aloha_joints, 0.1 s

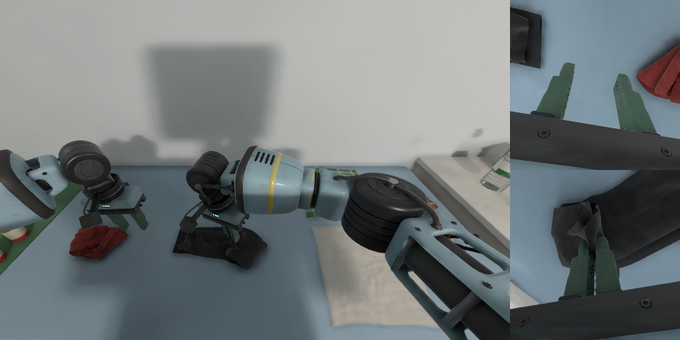R joints 105 -5 -89 71 -98 100 -76, 470 58 874, -10 -17 -98, 47 86 -20, 4. L joints 101 60 -79 105 85 -89 45, 488 320 899, 0 -5 -100, 0 100 -5, 42. Torso joints 419. Base. Head 0 40. Camera 192 0 1337, 77 0 -64, 0 -100 0
[1.755, 1.041, -1.373, 1.832, 1.475, -1.545, 0.779, 0.38, 1.829, -0.080, -1.552, 1.233, -1.706, 1.737, -1.319, 0.04, 0.419, 0.000, 0.000, 0.000, 0.001, 0.698]

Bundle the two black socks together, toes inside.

[1.755, 1.041, -1.373, 1.832, 1.476, -1.545, 0.778, 0.38, 1.823, -0.189, -1.585, 1.039, -1.718, 1.735, -1.459, 0.03, 0.419, 0.000, 0.000, 0.000, 0.000, 0.698]
